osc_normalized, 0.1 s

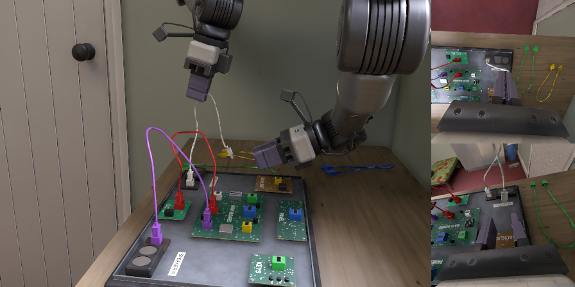R 152 53 82, -59 71 -40, 77 64 0, 30. L 71 162 210, -14 22 -96, 86 51 0, 1. Base. Camera -476 -478 344, 66 70 -27, 73 -68 1

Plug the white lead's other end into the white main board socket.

[-0.011, 0.013, 0.011, 0.000, 0.000, 0.000, 0.36, 0.000, 0.000, 0.000, 0.000, 0.000, 0.000, 1.00, 0.000, 0.000, 0.000]
